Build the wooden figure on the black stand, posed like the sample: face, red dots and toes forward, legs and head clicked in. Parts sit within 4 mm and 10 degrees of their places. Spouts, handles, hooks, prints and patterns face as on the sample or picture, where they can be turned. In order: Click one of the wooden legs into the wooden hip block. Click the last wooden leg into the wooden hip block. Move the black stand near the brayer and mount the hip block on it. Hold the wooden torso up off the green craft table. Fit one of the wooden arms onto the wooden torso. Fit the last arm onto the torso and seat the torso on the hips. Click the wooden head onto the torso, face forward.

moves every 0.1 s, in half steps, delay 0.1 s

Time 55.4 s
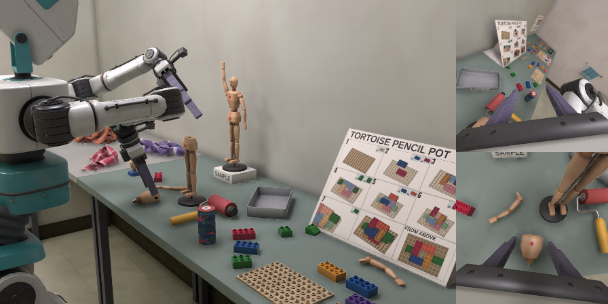C515 R433635649532594513536500407085e457552585 L473562619550553432469438428075e371555682

R504528502500500500460
R504522502500500500460
R502514500500500500460
R502508500
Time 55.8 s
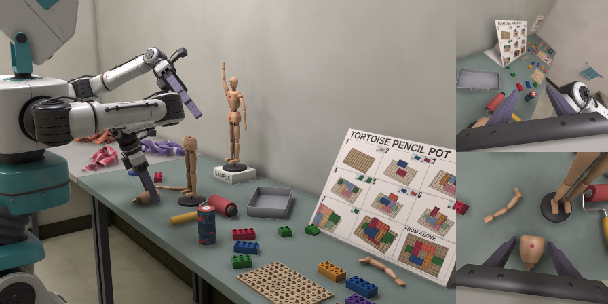C515 R434642650532594512537500407085e457556585 L473562619550553432469438428075e371555682

R502502500500500500460
R500500500500500500490
R500500500500500500490
R500500500500500500490
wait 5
R496478500500498500500 L494506495497504506483
R490456501504496502500 L487512490497506512500
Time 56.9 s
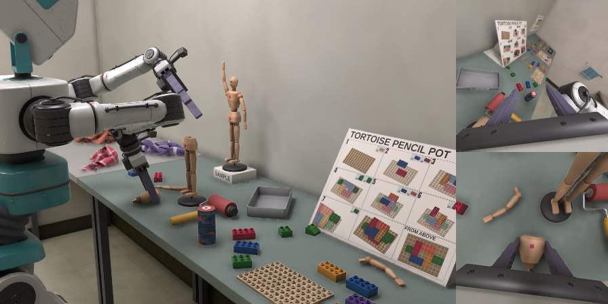C515 R434643650532594512537500407062e457556585 L473562619550553432469438428075e371555682

R478454498511488507500 L485514488499508512500
R467466490517478512500 L485514488499508512500
R474476479521474512500 L485514488496508514500
R488484466523474511500 L485514490496506514500
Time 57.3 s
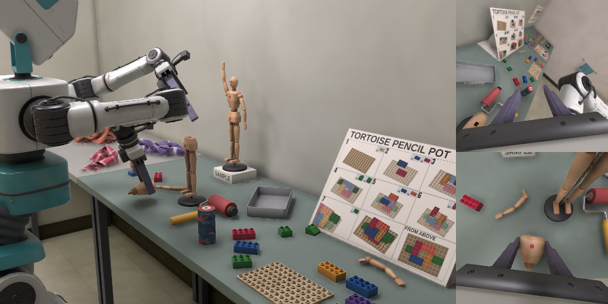C515 R430634649525594522545509411062e461552579 L470564617542555428470433432058e373555680

R501488454523474509500e548500397 L485514490496506514500
R514492443523474507500e542502380 L485514488498508514500
R527490437524474503500e536506359 L487512488498508514500e510492485
R536488432524474501500e522512339 L487512488497508512500
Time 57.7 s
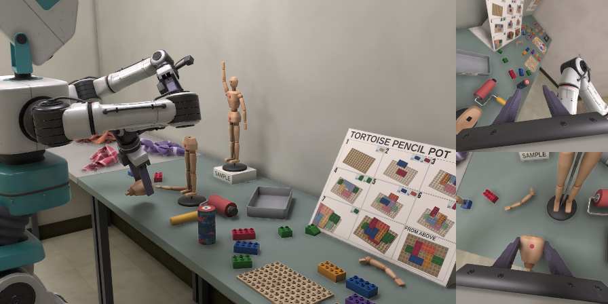C515 R429631641514590541559525423062e471552557 L467567615534557425474429434058e376556678

R542484432525474497500e503506333 L485512490497508512500
R546480433523474493500e483500331 L487514492499506510500
R549470437521476488500e464500341 L494506495499502506500
R551466441520476484500e448498351
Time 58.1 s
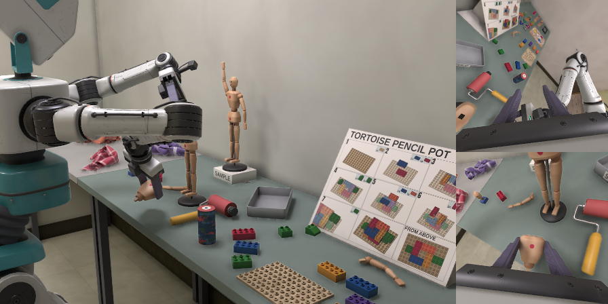C515 R437628626505580559573538443062e472554521 L464570613524558422477426437058e378555675

R550460447518476480500e438496372
R547454455517476478500
R544450463513478475500
R542446470511478473500
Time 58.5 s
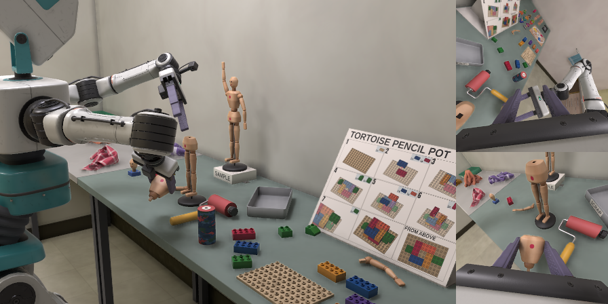C515 R448620614502570571587535464062e460554492 L463570612522558422478425438058e378555675

R537444476507478471500
R533444480506478468500
R528444485504478468500
R525442489502480468500
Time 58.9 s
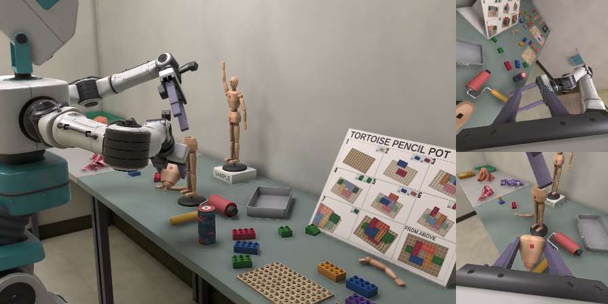C515 R457607607504563577597515483062e449557480 L463570612522558422478425438058e378555675

R523442493500482468500
R521444494498482468500
R520444498495482469500
R516444502493482469500
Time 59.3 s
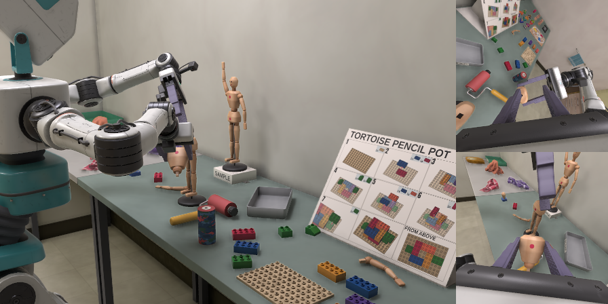C515 R462594605508562578600491498062e447558478 L464570612522558422478425438058e378555675

R514446504491482469500
R513446506491484471500
R507454513492488479500
R500466520495494489500
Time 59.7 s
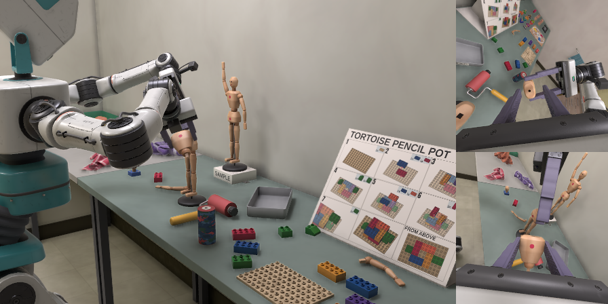C515 R466582605512565575594468512062e451554481 L464570612522558422478425438058e378555675

R498482516498498496500
hold
R500498500
hold
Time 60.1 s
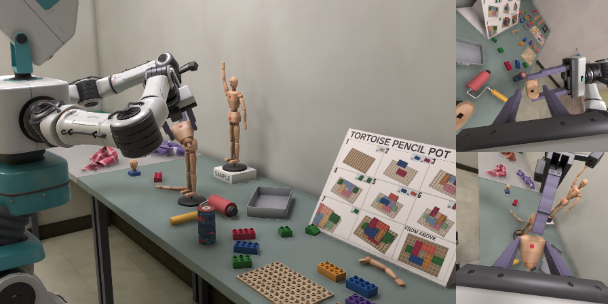C515 R465577608513566574592464516062e454551485 L464570612522558422478425438058e378555675

R500498502
R499492512
R496484522500500498500
R495480526
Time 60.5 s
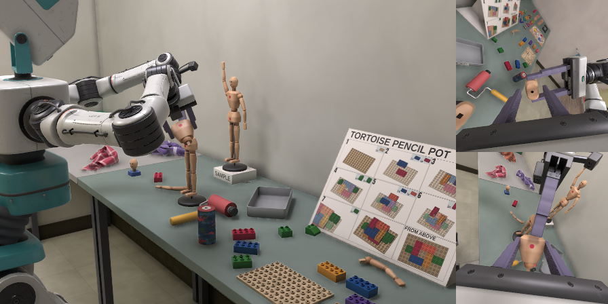C515 R465576610513566574592464516062e455550486 L464570612522558422478425438058e378555675

R495480524e513472524
R496482522
R494486519 L498500500500500500460
R496490514 L498500500500500500460
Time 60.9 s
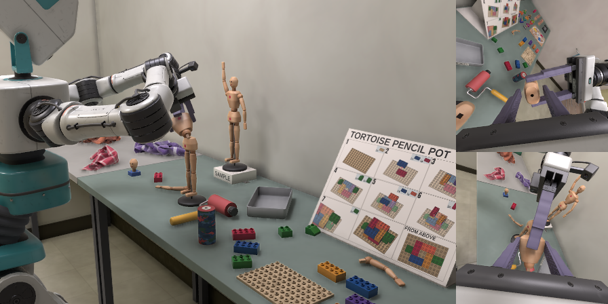C515 R464572614514566574592463516062e458545491 L464570612522558422478425438058e378555675

R499492510 L500500500500500500460
L500500500500500500460
R498498502 L500500498500502500463
hold
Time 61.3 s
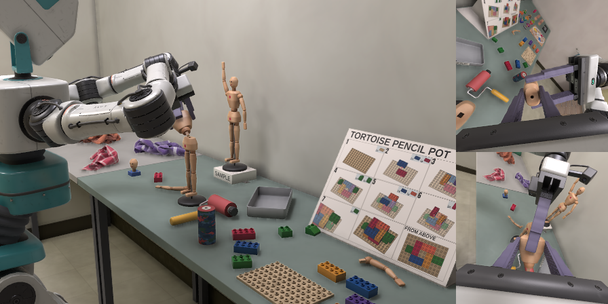C515 R464570617514566574592463516062e460543494 L463570613522558422478425438037e378555675

R498498500500498500500 L500500498500500500500
hold
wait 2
R498500502500498500516
hold
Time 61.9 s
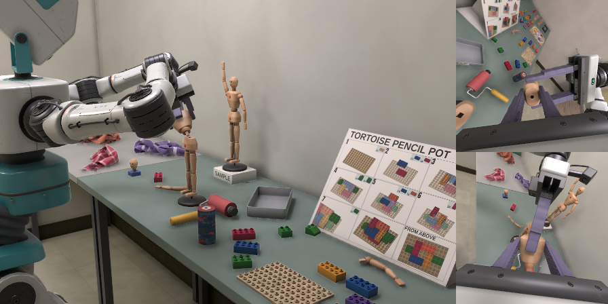C515 R464570617514566574592463516062e460543494 L463570613522558422478425438037e378555675

hold
hold
hold
hold
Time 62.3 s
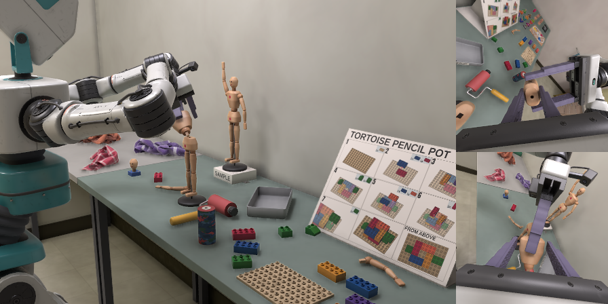C515 R463570617513566574592463516078e460543494 L463571612522558422477425438037e378555675

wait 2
B504500500
B516500500
B531500500
B544500500
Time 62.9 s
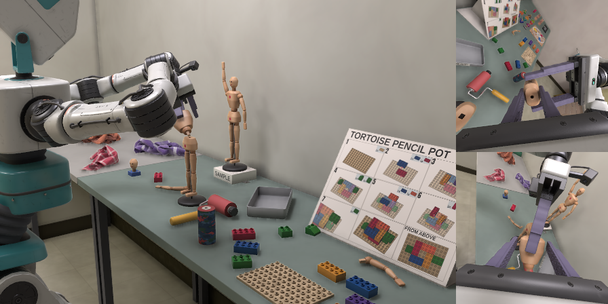C515 R465570618513566574591463516078e462543496 L465570614522559422477425437037e380555677

B552500500
B553500500
B548500500
B538500500
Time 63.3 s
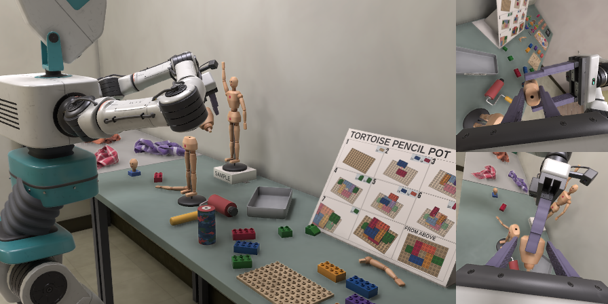C515 R482570633513566574592463517078e478543510 L481571628522558422478425438037e396555691

B524500500
hold
hold
hold
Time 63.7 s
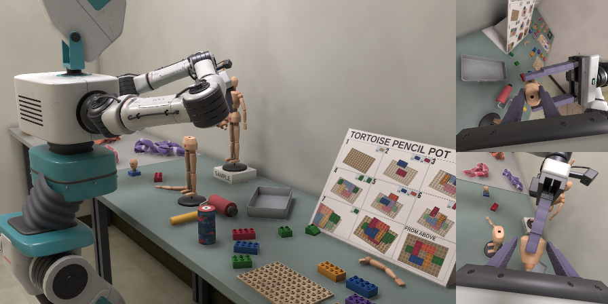C515 R491571641513566574592464517078e487543518 L491571637522558422478425438037e405555698

hold
hold
hold
hold
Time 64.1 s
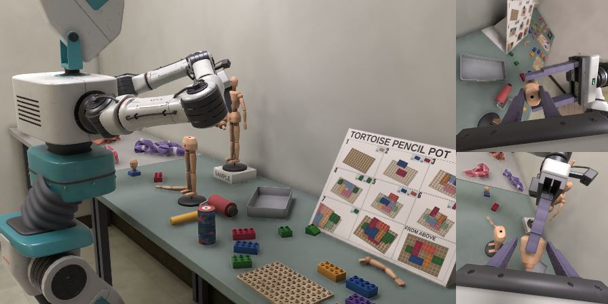C515 R490570640513566574592463517078e486543517 L490571636522558422478425438037e404555698

R496484481
R494470465500502500461
R492468465500510502500
R491474475498518504500 L500500502
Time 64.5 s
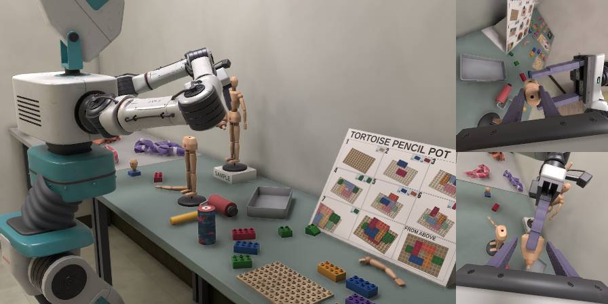C515 R489567636513566574592463516078e484544514 L490570636522558422477425438037e404555698

R491486487495528506500 L499500512502496500500
R493496493495534507500 L496498522502490502500
R492498497495536507500 L495496530504488504500
R490500499497536508500 L494496534504486504500
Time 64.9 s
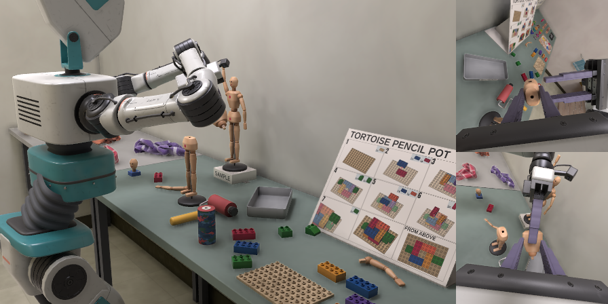C515 R487563632525568569595467498039e485540516 L489570638524559423480426436037e403555700

R488504499497536510500 L494496538504484502500
R484506498497536510500e507448543 L494496540506484503500
R480510500497536508500e505442549 L493494542506484505500
R478512500499536508500e502444555 L493494542506482505500
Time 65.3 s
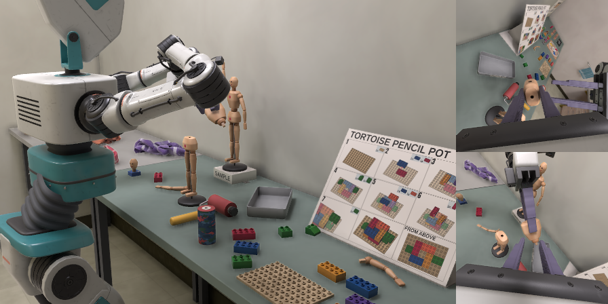C515 R485564632538572558593473473039e487531525 L488570646531563429490428432037e397554706

R476518501499536510500 L493496542504482504500
R472522503499536510500 L493496542504482504500
R467526504499536510500 L493496542506482505500
R463530506501536510500 L491496541506484505500
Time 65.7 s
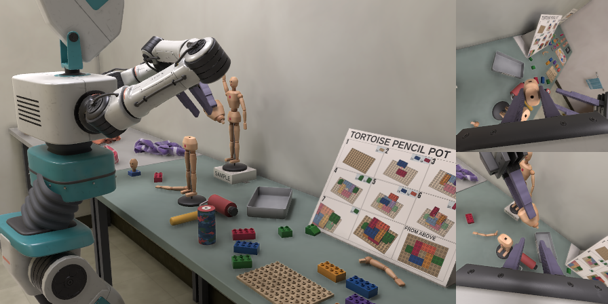C515 R479568632548575546583478449039e487519538 L487569655539566436502430429037e392552711

R459538507501538512500 L493496542506484505500
R455546509501536512500e479458594 L493496542506482505500
R450556514501536512500e472462604 L493494542504482504500
R446562518501536512500 L492494539504484502500
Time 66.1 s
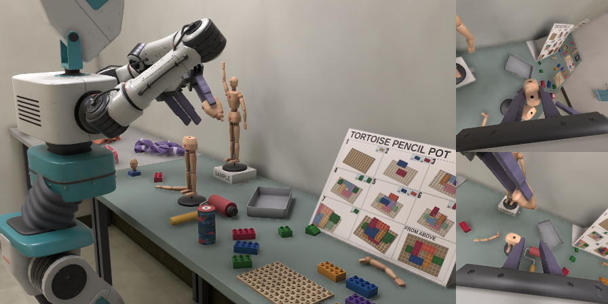C515 R471574634552579533569484430039e484508558 L485568663543570443513433427037e387549714

R443570526503534512500 L494498536506486503500e477484511
R442578530503534512500 L494498532504488504500
R446582534503534512500 L495496526504490502500
R449582541502532514500 L496498522504490502500
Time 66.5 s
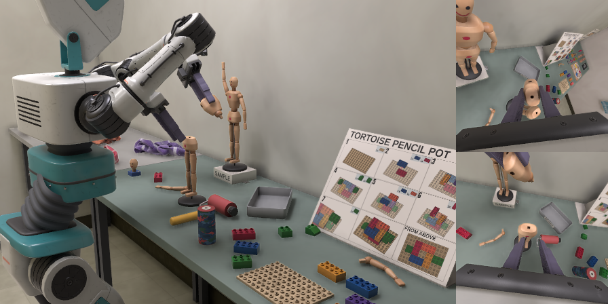C515 R458591639552583518546490412039e477506584 L484567672548573452524436427037e383546717

R454582547502530514500 L497498512
R462582552504530515500
R473580561504532515500
R482576568504532517500
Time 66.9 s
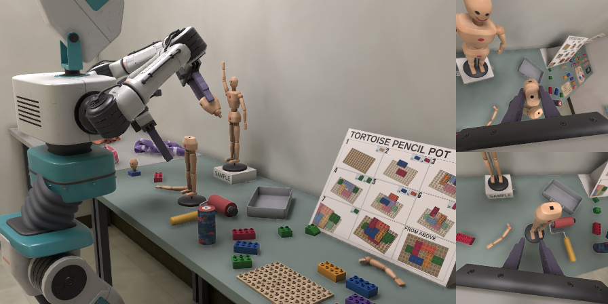C515 R448610649547588507524495403039e471515606 L483567675549575455528438427037e381545717

R494566574504530519500
R505556577504530519500
R518544574504528519500
R522534569506524519500
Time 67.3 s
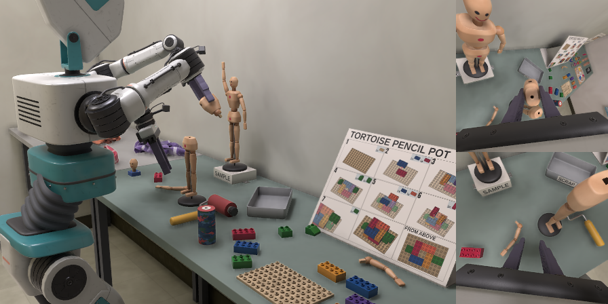C515 R446625665536593498500498400039e469530617 L483567675549575455528438427037e381545717

R523532549505516513500
R519530528503510506500
R511518513
R504506504502500502500
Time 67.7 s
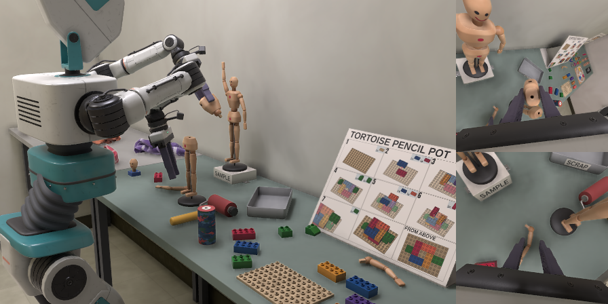C515 R450632675527596495486499401039e469539620 L483567675549575455528438427037e381545717

hold
hold
hold
hold
R500498500
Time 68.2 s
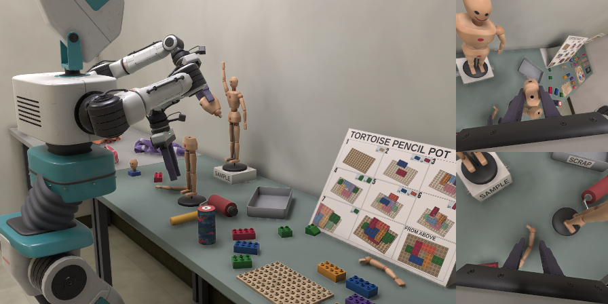C515 R451633677525597496485500401039e470540620 L483567675549575455528437427037e381545717

R500496500
hold
R500500498
hold
hold
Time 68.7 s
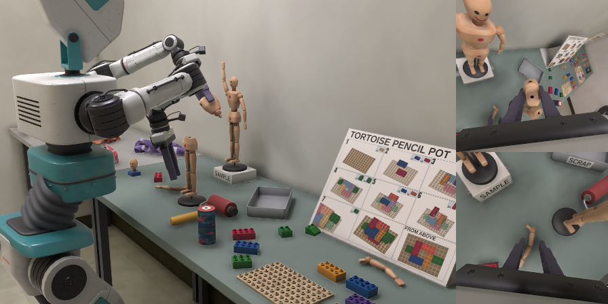C515 R451633677525597496485500401039e470539620 L483567675549575455528437427037e381545717

R502514500 L498500500
R506528501
R506534501500500498500 L500500500
R504534498
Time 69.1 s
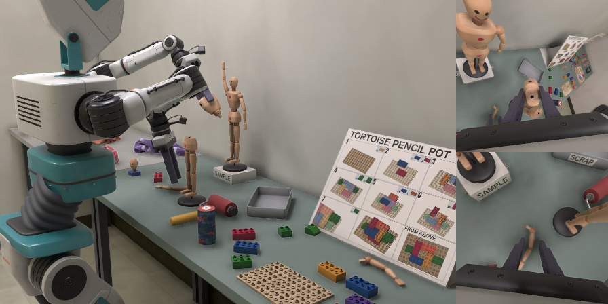C515 R452637677525597496485500401039e470541620 L483567675549575455528437427037e381545717

R504530498
R504524500500500500461
R502518500
R502512500
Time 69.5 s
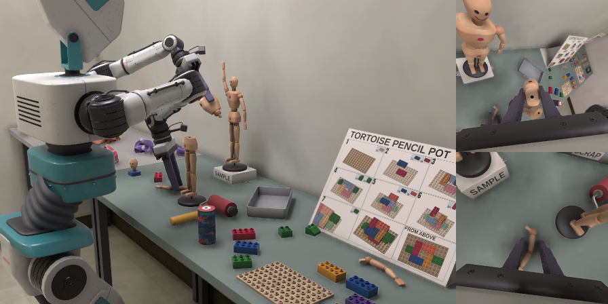C515 R452643676526596496485500401039e470545621 L483567675549575455528437427037e381545717

R502506500
hold
R500502500
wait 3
R499480494 L494506495498498500500
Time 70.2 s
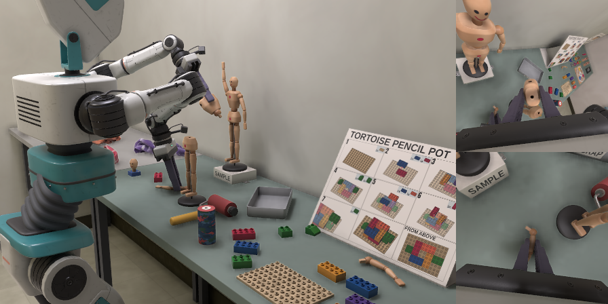C515 R453644676526596496485500401014e470546621 L483567675549575455528437427037e381545717

R494458485502498502500e510462485 L487512492496494498500
R482450464505496507500 L479514490496492498500
R470450442511494509500 L478516485496492500500
R465440440517492514500 L478520483496492500500
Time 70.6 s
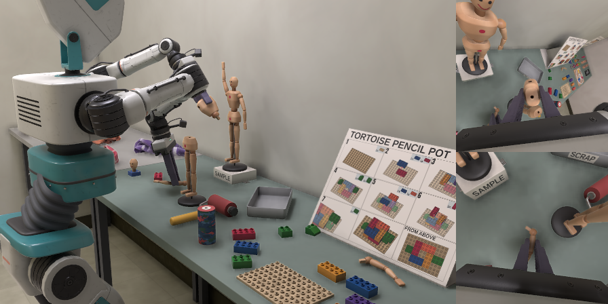C515 R452638674525597498487501401014e473539617 L481568674551573455530436429037e377547720

R464424446518490516500 L474520483496490498500
R465412458520490518500 L474520485496490498500
R469404470524492521500 L476520485496492500500
R476400481526496523500 L479518488496492500500
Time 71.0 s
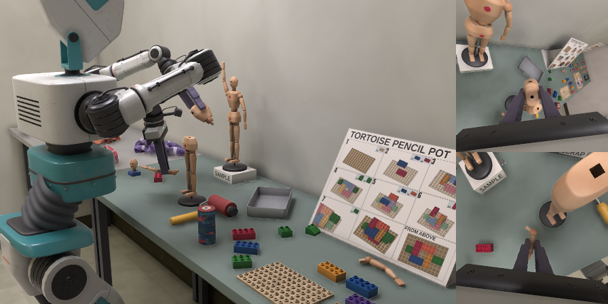C515 R443621661513598515493516402014e483528600 L475573670556571458534433434037e370550723

R483398488528498523500 L481514490496492500500
R491400493530500521500e530488397 L483512490498494500500
R498404496530502520500e524492398 L487510490498496500500
R508412497530506520500 L493506495
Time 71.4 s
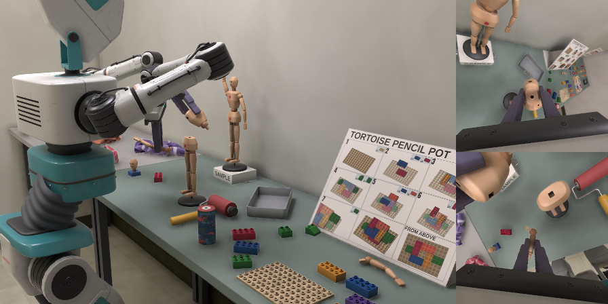C515 R439599657496593536491536407014e491523578 L470577668559570459538432437037e365552725

R521422496532508518500
R535438492532508516500 L500500500
R546454489528510515500
R544470501519508510500
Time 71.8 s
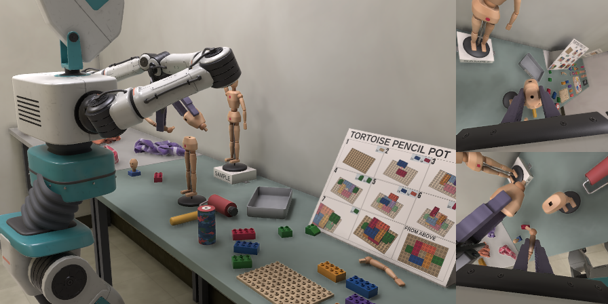C515 R444582656487581558480555419014e495527555 L469578667559569459538431438037e364552725

R536482516
R522492517502502500500 L500500502500498498500
hold
hold
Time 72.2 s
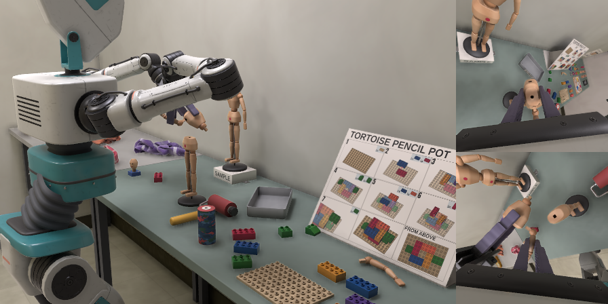C515 R451577658486575565474561425014e496532547 L469578667560569460538431438037e364552725

hold
hold
hold
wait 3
R502500504500498502500
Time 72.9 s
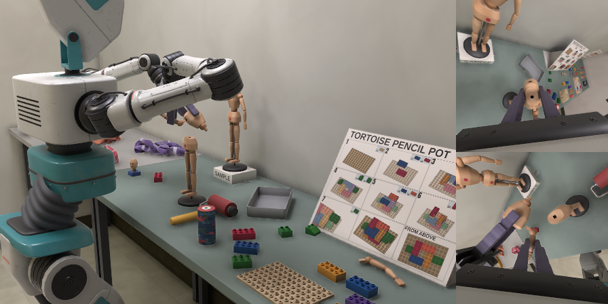C515 R451577658486574565474561425014e496532547 L469578667560569460538431439037e364552725

R503498506500498504500
R505496507
R505496507
R507496507
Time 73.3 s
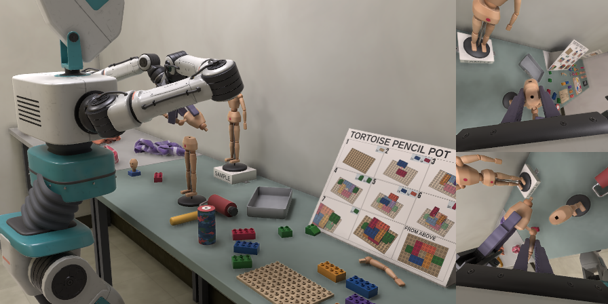C515 R452576659484574565474560425014e496533548 L469578667560569460538431438037e364552725

R509496509502498498500
hold
hold
hold
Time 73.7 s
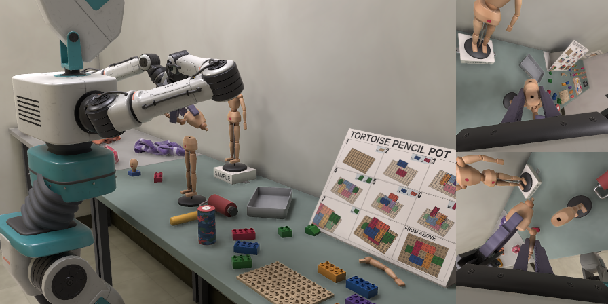C515 R453576660484574565475561425014e496533548 L470577668561569460538431438037e364552725

R507496507502498498500
R511496511504496496500
R511496513 L495502493
R511496511 L493504489
R511494511502500496500 L492504485
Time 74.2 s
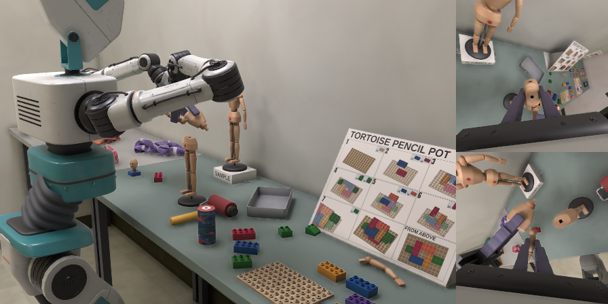C515 R454576661483574565477561425014e496533549 L470577668561569461538431438037e363552725

L492504485
R507496509504498496500
hold
hold
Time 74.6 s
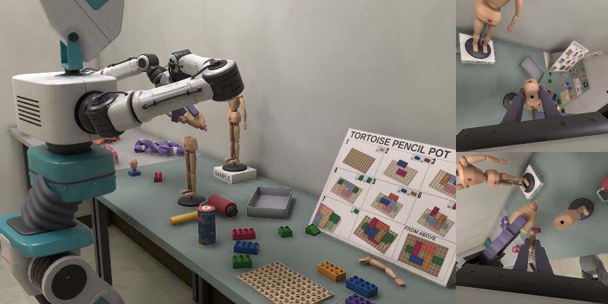C515 R454576661483574565477561424014e496533549 L469578667562569461538431438037e363552725

hold
R505496507502504500510 L495502491
R502496504500506504509 L499500494
R502498502500506502500
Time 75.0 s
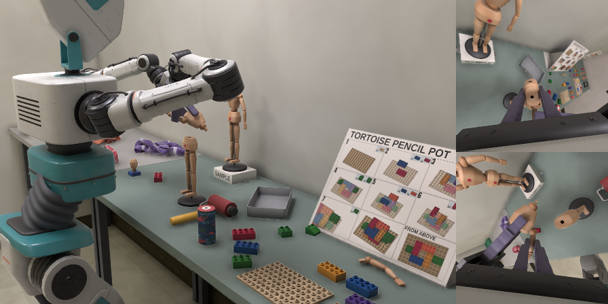C515 R454576662483574565475560424015e496533550 L469578667561569461538431438037e363552725

hold
hold
hold
hold
hold
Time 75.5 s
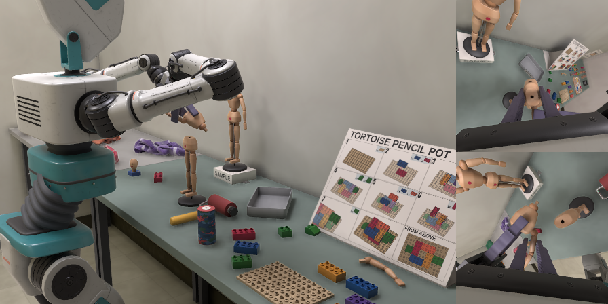C515 R455575662484574565474560425023e496533550 L469578667560569460538431438037e364553725

R504482484
R512470465500496500509
R530486449496486496500e492510447
R547510439493476489500e492522445
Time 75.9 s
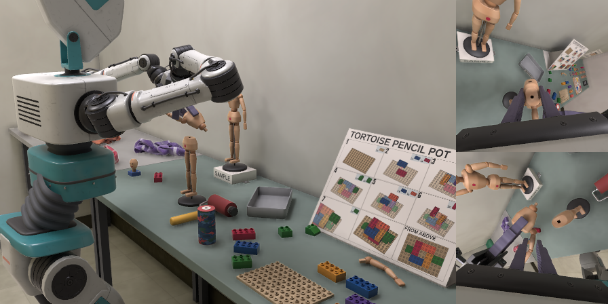C515 R457572657483574565476560424023e496533546 L469578667560569460538431439037e364553725

R558524434491470487500
R560530432489468487500
R560532432487466487500
R562532433489466487500
